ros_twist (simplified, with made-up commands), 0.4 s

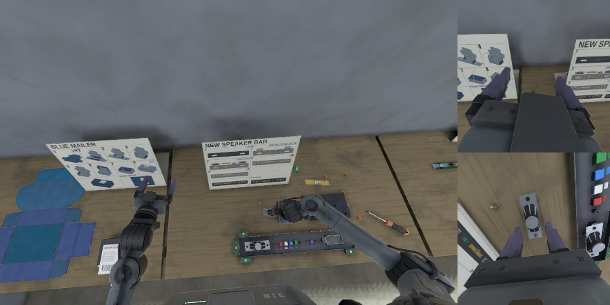R 230 -252 68, 0 0 -100, -99 12 0, 46. L 371 251 312, 89 -6 -46, -15 -98 -14, 94. Base. Head -4 68. Camera 217 -4 946, 38 -3 -93, -7 -100 0

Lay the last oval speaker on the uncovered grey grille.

right_twist: {linear: {x: 0.009, y: -0.008, z: -0.008}, angular: {x: 0.00, y: 0.00, z: 0.00}}
right_gripper: {position: 0.046}
left_twist: {linear: {x: 0.000, y: 0.000, z: 0.000}, angular: {x: 0.00, y: 0.00, z: 0.00}}
left_gripper: {position: 0.094}
cmd_vel: {linear: {x: 0.000, y: 0.000}, angular: {z: 0.000}}
head: {pan: 0.00, tilt: 0.00}
